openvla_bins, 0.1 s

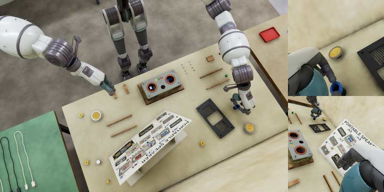R -213 -60 983, 1 30 95, 86 49 -17, 119, tips 21 -14 152, 30 130 154, 6 130 155. L 548 61 1189, 2 31 95, -63 -74 25, 11, tips 25 -35 134, 26 -78 135, 9 -54 87. Base. Camera 1185, -1 -31 -95

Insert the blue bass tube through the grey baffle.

128 128 128 128 128 128 255 128 128 128 128 128 128 128 128 128 128 128 128 128 128 128 0 128 128 128 128 129 128 128 128 127 128 128 128
